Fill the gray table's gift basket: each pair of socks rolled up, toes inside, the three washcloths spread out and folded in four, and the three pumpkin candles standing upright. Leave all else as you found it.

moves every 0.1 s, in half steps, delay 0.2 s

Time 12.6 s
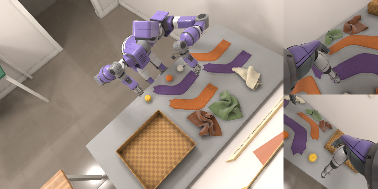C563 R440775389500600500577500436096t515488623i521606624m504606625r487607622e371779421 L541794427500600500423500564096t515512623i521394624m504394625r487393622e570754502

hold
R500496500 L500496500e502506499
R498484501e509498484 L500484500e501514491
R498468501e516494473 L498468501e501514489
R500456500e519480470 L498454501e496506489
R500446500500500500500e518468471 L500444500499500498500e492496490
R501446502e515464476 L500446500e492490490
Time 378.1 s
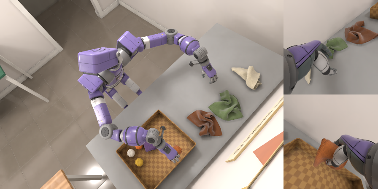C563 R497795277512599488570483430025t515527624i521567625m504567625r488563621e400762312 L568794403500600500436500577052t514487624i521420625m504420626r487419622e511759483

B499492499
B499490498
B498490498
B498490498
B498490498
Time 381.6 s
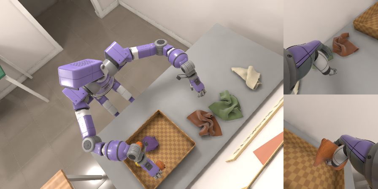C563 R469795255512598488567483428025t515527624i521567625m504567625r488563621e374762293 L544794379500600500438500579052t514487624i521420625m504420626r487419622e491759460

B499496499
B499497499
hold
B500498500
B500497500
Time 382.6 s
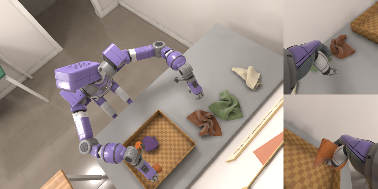C563 R464795251512598487567483427025t515527624i521567625m504567625r488563621e369762290 L540794375500600500439500579052t514487624i521420625m504420626r487419622e487759456

B497483497
B497484497
B497485498
B498486498
B498488498
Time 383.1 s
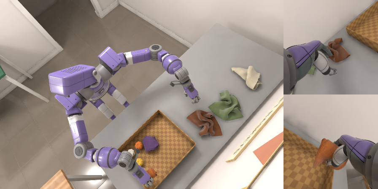C563 R456795245512598487566483427025t515527624i521567625m504567625r488563621e361762285 L533794368500600500440500580052t514487624i521420625m504420626r487419622e481759450

B499491498
B499495499
hold
hold
hold
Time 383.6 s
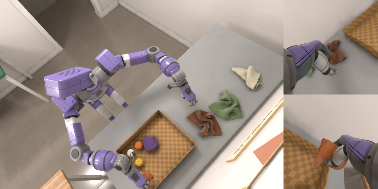C563 R451795241512598487566483426025t515527624i521567625m504567625r488563621e356762282 L529794364500600500440500580052t514487624i521420625m504420626r487419622e477759446

hold
hold
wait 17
R503506501
R505516503499500498500
R511528502497498497500
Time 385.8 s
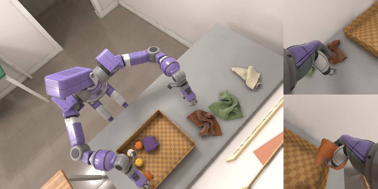C563 R451795242512598487566483426025t515527624i521567625m504567625r488563621e356762282 L529794364500600500440500580052t514487624i521420625m504420626r487419622e477759446

R516540503495498497500
R518550504495498497500
R521556506494498496500
R516556505494498496500
R513554506494500496500
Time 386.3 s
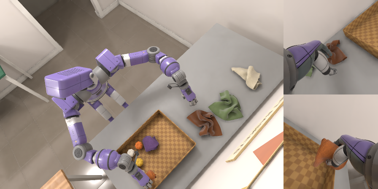C563 R455804242514598484566479428025t515527624i521567625m504567625r488563621e358767283 L529794364500600500440500580052t514487624i521420625m504420626r487419622e477759446

R506546506496500495500
R500540506496500495500
R494534506
R489530510e485512501
R486524515e482508498
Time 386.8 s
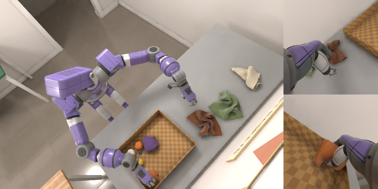C563 R457817244518596480566473429025t515527624i521567625m504567625r488562621e358774286 L529794364500600500440500580052t514487624i521420625m504420626r487419622e477759446

R483518518
R482518521503500501500
R481516519504500505500
R485512518506500506500
R486510515506500506500
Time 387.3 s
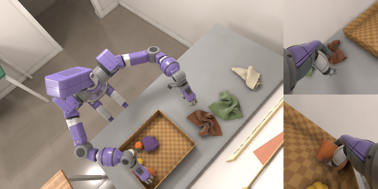C563 R453822248518597481566474429025t515527624i521567625m504567625r488563621e354777286 L529794364500600500440500580052t514487624i521420625m504420626r487419622e477760446

R489508510
R492506507503500503500
hold
hold
hold
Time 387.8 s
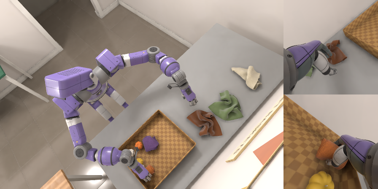C563 R450825251514598485566479428025t515527624i521567625m504567625r488563621e352778286 L529794364500600500440500580052t514487624i521420625m504420626r487419622e477759446

hold
R503504497510500509500t500500501r500501500
R508506493518500517500t500499500i500501500m500501500r500503500
R510504492521500518500t500492500i500507500m500507500r500511500
R507502496517500513500t500498500i500502500m500502500r500506500
R503500497509500508500t500493500i500505500m500506500r500509500
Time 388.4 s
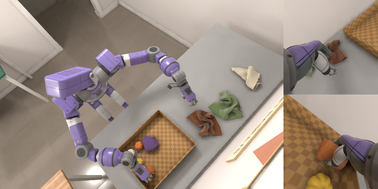C563 R451825250506600493568491427027t515526625i521568625m504568625r488565621e355776286 L529794364500600500440500580052t514487624i521420625m504420626r487419622e477759446

R503498497t500498500i500501500m500502500r500503500
Rt500493500i500507500m500508500r500508500
R501500497500500500500t500499500i500502500m500501500r500501500
R501500497t500494500i500506500m500506500r500506500
R503500497t500498500i500501500m500501500r500502500
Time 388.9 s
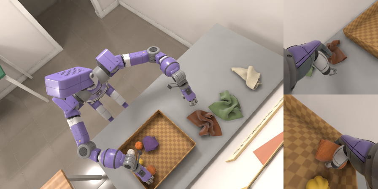C563 R451825250501600499568498427044t515517625i521576626m504577625r488577621e361774287 L529794364500600500440500580052t514487624i521420625m504420626r487419622e477759446

Rt500493500i500507500m500507500r500507500
R503500497501500502500t500499500i500502500m500501500r500502500
Rt500494500i500506500m500506500r500506500
Rt500498500i500502500m500502500r500502500
R502498499t500493500i500507500m500507500r500507500
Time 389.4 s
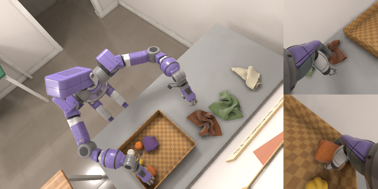C563 R452825249501600499568499427054t515512625i521582626m504581625r488582621e362773287 L529794364500600500440500580052t514487624i521420625m504420626r487419622e477759446

R503498497t500498500i500502500m500502500r500502500
Rt500493500i500506500m500507500r500506500
R503498497t500497500i500503500m500503500r500503500
R501492497t500494500i500506500m500506500r500506500
R502482499i500503500r500503500
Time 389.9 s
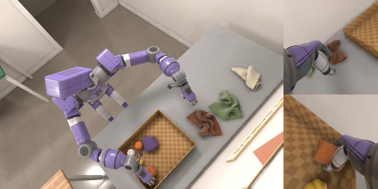C563 R452825249500600499568499427069t515505625i521589626m504589625r488590622e363773287 L529794364500600500440500580052t514487624i521420625m504420626r487419622e477759446

R500472500t500496500i500503500m500504500r500503500
R500466500
R500458500m500501500e497476491
R500448500
R500438500
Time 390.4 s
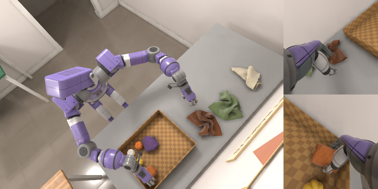C563 R453819249501600499568499427080t514499625i521594626m504594625r487594622e363771286 L529794364500600500440500580052t514487624i521420625m504420626r487419622e477759446

R499434498503500501500
R500430500
R500432500500500500500
R500456500
hold
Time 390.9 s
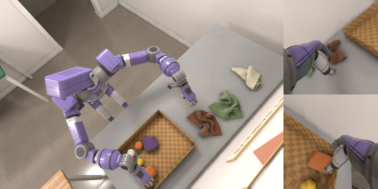C563 R453802249500600500568500427080t514499625i521594626m504594625r487594622e363764284 L529794364500600500440500580052t514487624i521420625m504420626r487419622e477759446

R500500500
hold
hold
B500502500
R500500500 B500504500
B500506501
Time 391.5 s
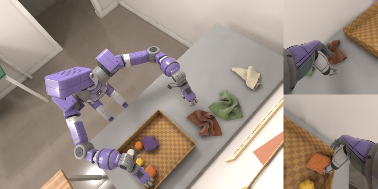C563 R453799249500600500568500427080t514499625i521594626m504594625r487594622e363761283 L529794364500600500440500580052t514487624i521420625m504420626r487419622e477759446

B500509501
B500512501
B501515501
B501517501
B501520501
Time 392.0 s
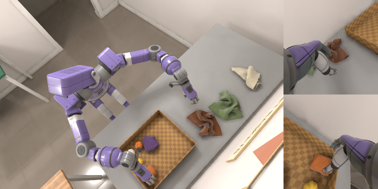C563 R456799252500600500568500427080t514499625i521594626m504594625r487594622e366761286 L532794368500600500440500580052t514487624i521420625m504420626r487419622e479759449

B500522501
B500524502
B501526502
B501529502
B501531502
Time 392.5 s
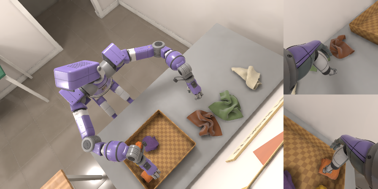C563 R465799260500600500569500427080t514499625i521594626m504594625r487594622e374761294 L540794376500600500439500580052t514487624i521420625m504420626r487419622e487759457

B501532502
B501534503
B501535503
B501536503
B501538502
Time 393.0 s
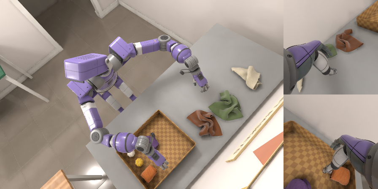C563 R478799273500600500569500428080t514499625i521594626m504594625r487594622e386761305 L552794390500600500439500579052t514487624i521420625m504420626r487419622e498759470

B501540502
B501541503
B501541503
B501541503
B501542503
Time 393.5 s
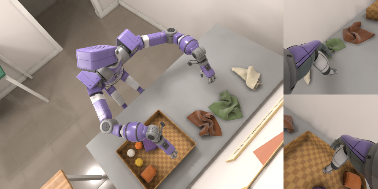C563 R494799289500600500570500428080t514499625i521594626m504594625r487594622e401761320 L567794406500600500438500578052t514487624i521420625m504420626r487419622e511759485

B501542503
B501542503
B501542503
B501542503
B501540503
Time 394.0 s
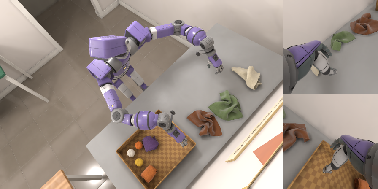C563 R510799305500600500571500429080t514499625i521594626m504594625r487594622e417761335 L582794424500600500437500578052t514487624i521420625m504420626r487419622e526759502

B501540503
B501539503
B500538502
B500536502
B501536502
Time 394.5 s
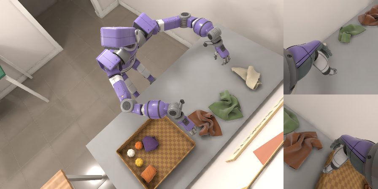C563 R526799322500600500571500430080t514499625i521594626m504594625r487594622e433761351 L597794441500600500436500577052t514487624i521420625m504420626r487419622e540759519

B501533503
B501532503
B501530502
B501529502
B501527502
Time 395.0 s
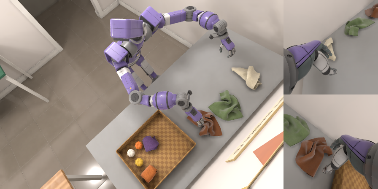C563 R539799336500600500572500431080t514499625i521594626m504594625r487594622e446761365 L609794455500600500436500577052t514487624i521420625m504420626r487419622e551759533

B500525502
B500522501
B500519501
B501517501
B501514501
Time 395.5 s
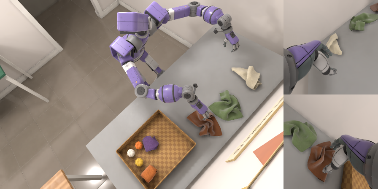C563 R549799346500600500572500431080t514499625i521594626m504594625r487594622e456761375 L618794466500600500435500576052t514487624i521420625m504420626r487419622e560759544

B501512501
B500510501
B500507501
hold
hold
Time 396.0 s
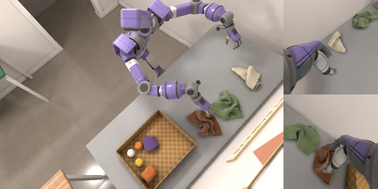C563 R554799352500600500573500431080t514499625i521594626m504594625r487594622e461761380 L622794472500600500435500576052t514487624i521420625m504420626r487419622e565759550

hold
hold
hold
R503502501500498500500m500499500r500499500 L497502492t501497500i500502500m500502500r500502500
R505504503500494500500t501506500i500494500m500493500r500493500 L494502481t501494500i500505500m500505500r500505500
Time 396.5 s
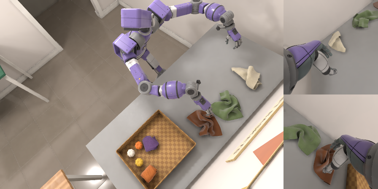C563 R554799352500600500573500431080t514499625i521594626m504594625r487594622e462761381 L622794472500600500435500576052t514487624i521420625m504420626r487419622e565759551

R508508506499490498500t501510500i500490500m500488500r500488500 L488506466497502499500m500505500r500505500
R513512508499488498500t500510500i500490500m500488500r500488500 L483508455497502497500t500499500i500501500m500501500r500504500
R516516509499484498500t500510500i500490500m500488500r500488500 L478512442497502497500t500493499i500504500m500502499
R519516513499480498500t500510500i500489500m500495500r500495500 L476512434496502495500t500499500i500502500m500502500
R519518513499480496500t500509500i500496500m500495500r500495500 L474512429494502496500t500495500i500503500m500503500
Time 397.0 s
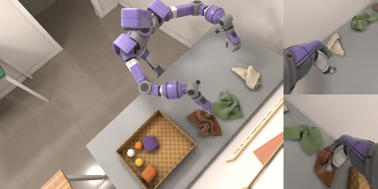C563 R556801353501600499578499437059t515509625i521583626m504582626r487582622e462762381 L620795464501600498436502576043t515482624i521424625m504424626r488425622e566761547

R521516512499480496500t500502500i500496500m500496500r500497500 L474512429494502496500t500502500i500499500m500501500
R521516512499480498500t500503500 L474512431495502497500i500499500
R521516512497480499500t500503499i500495499 L474512429495502497500i500499500
R518518511497480497500t500502500i500499500 L477512432496500495500
R519518513499480496500t500501500 L474512431496502495500e501508453
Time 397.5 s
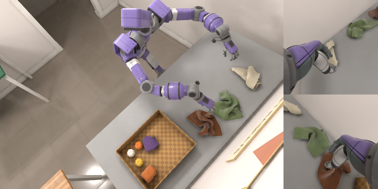C563 R561805356503600499588497452041t515518625i521574626m504574626r488575622e465764383 L613798446504600494437507577039t515480624i521426625m504426625r488425622e567765537

R519518513499480498500i500501500 L474512431494502496500
R518518511499480498500 L476512430
R518518511499482498500 L476518430497502497500
R515518508499484496500 L476518430497502497500
R513518506499488498500 L480524433497500497500
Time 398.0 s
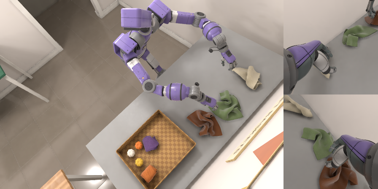C563 R567810359506600498595494469039t515520625i521574625m504574626r488575622e468766385 L607801428507599491438512578040t515481624i521426625m504426625r488425622e567769524

R511518507499490498500 L480528433
R510518505500492500500 L481530432
R508520504500492500500 L483530432
R508518504500492500500 L484530434
R508520504500492500500 L481532432e477502438
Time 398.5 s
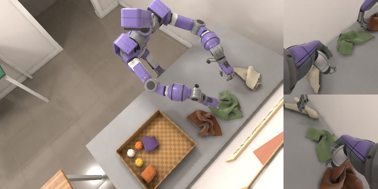C563 R570814361507600499597493479039t515520625i521574625m504574626r488575622e472768388 L602808410508599489439514578040t515481624i521426625m504426625r488425622e564772508

R509520503500492500500 L481532432497500499500e476498436
R508520504500494500500 L485530436
R508516504499494498500 L486526439
R507514502499494498500 L487522449
R504510501500496500500 L490516463
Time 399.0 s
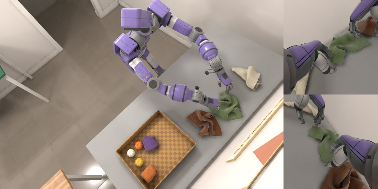C563 R572820362507600499599493485039t515520625i521574625m504574626r488575622e475769391 L598816393508599489439514578040t515481624i521426625m504426625r488425622e558773491

R503506501 L494512477
R503502501 L498506488
hold
hold
hold
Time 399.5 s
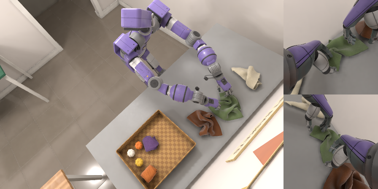C563 R573822362507600499599493488039t515520625i521574625m504574626r488575622e477770393 L596820385509599488439514578040t515481624i521426625m504426625r488425622e552772481

R500502500t500501500i500499500m500499500r500499500 L500506500t500498500i500501500r500504500
R500508500 L500510500503500501500t500493500i500504500m500502500r500506500
R500514500 L499518498505500503500t500498500i500501500m500501500r500503500
R503518501501498502500 L499522496506500504500t500501500r500497500
R503518501 L499524496506502504500r500496500
R503518503 L501524497506500504500
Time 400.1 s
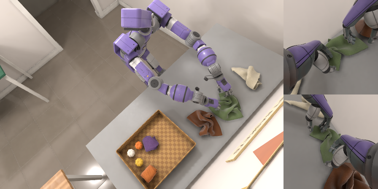C563 R573823362507600499599493488037t515520625i521573625m504573626r488574622e478770393 L596821385508599490439513578034t515476624i521428625m504427625r488430622e551772479

R500516500 L501520497505500503500
R500512500501500502500 L497516497503500503500m500499500
R502506499
Lm500499501r500498500
L501508502
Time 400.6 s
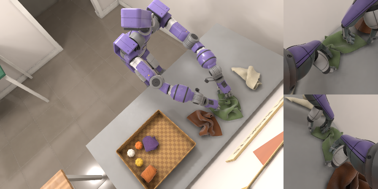C563 R573827363506600500599494488037t515521625i521573625m504573626r488574622e480771396 L596826385505600494439508579037t515479624i521427625m504427625r487427621e547770474

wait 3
Lr500498501
hold
R501502497
Lr500497501
Lm500499501
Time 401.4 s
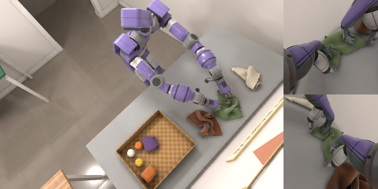C563 R573827363506600500599494489037t515521625i521573625m504573625r488574622e481770396 L596826385505600494439508579037t515479624i521427625m504427625r487427621e547770474

Lm500499502
Rm500501500
Rt500505500i500495500m500495500r500495500 Lt500496500i500505500m500505500r500504500
Lm500506500r500505500
Rt500505500i500495500m500495500r500495500 L499510503t500496500i500505500r500505500
Rt500505500i500495500m500495500r500495500 Lt500497500i500505500m500506500r500505500
Rt500505500i500495500m500495500r500495500 Lt500497500i500505500m500506500r500505500
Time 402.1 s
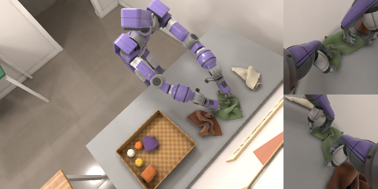C563 R573827362506600500599494489029t515525625i521568625m504569625r488569622e481770396 L596826384505600494439508579030t515476624i521431625m504430626r487430622e547770473

Rt500505500i500495500m500494500r500495500 Lt500497500i500505500r500505500
Rt500505500i500495500m500494500r500495500 Lt500497500i500505500m500505500r500505500
Rt500505500i500495500m500494500r500495500 Lt500497500i500505500m500505500r500505500
Rt500505500i500494500m500494500r500494500 Lt500496500i500505500m500505500r500505500
Rt499505500i500494500m500494500r500494500 Li500505500m500505500r500505500
